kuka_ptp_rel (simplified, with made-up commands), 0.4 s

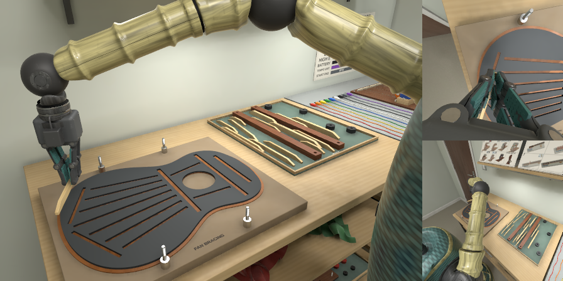R joints 120 -20 53 59 -39 -72 96, 750 371 111, 0 0 -100, -59 -81 0, 6. Torso joints 493. Base. Camera 62 554 501, 66 -60 -45, -68 -73 -2

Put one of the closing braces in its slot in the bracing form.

PTP_REL {A1 -3.32, A2 0.97, A3 -1.91, A4 -0.96, A5 -1.68, A6 1.63, A7 -1.76}
GRIP(0.0)
